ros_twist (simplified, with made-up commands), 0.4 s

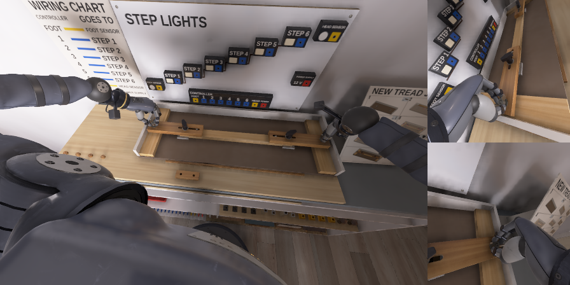R 636 -205 965, 0 0 -100, 95 -30 0, 8, tips 15 34 124, 24 56 125, 6 58 125, -10 43 56, -22 42 51. L 398 457 964, 0 0 -100, -82 57 0, 8, tips 15 -34 124, 25 -57 126, 6 -56 125, -10 -43 56, -22 -42 51. Base. Head 26 56. Camera 114 32 1469, 50 25 -83, 44 -90 0

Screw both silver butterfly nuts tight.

right_twist: {linear: {x: 0.000, y: 0.000, z: 0.000}, angular: {x: 0.01, y: 0.01, z: -1.72}}
right_gripper: {position: 0.000}
right_thumb: {thumb_x: 0.000, thumb_y: 0.000, thumb_z: 0.000}
right_index: {index_x: 0.000, index_y: 0.000, index_z: 0.000}
right_middle: {middle_x: 0.000, middle_y: 0.000, middle_z: 0.000}
right_ring: {ring_x: 0.000, ring_y: 0.000, ring_z: 0.000}
right_little: {little_x: 0.000, little_y: 0.000, little_z: 0.000}
left_twist: {linear: {x: 0.003, y: -0.002, z: -0.002}, angular: {x: 0.00, y: -0.01, z: -1.80}}
left_gripper: {position: 0.000}
left_thumb: {thumb_x: 0.000, thumb_y: 0.000, thumb_z: 0.000}
left_index: {index_x: 0.000, index_y: 0.000, index_z: 0.000}
left_middle: {middle_x: 0.000, middle_y: 0.000, middle_z: 0.000}
left_ring: {ring_x: 0.000, ring_y: 0.000, ring_z: 0.000}
left_little: {little_x: 0.000, little_y: 0.000, little_z: 0.000}
cmd_vel: {linear: {x: 0.000, y: 0.000}, angular: {z: 0.000}}
head: {pan: 0.00, tilt: 0.00}
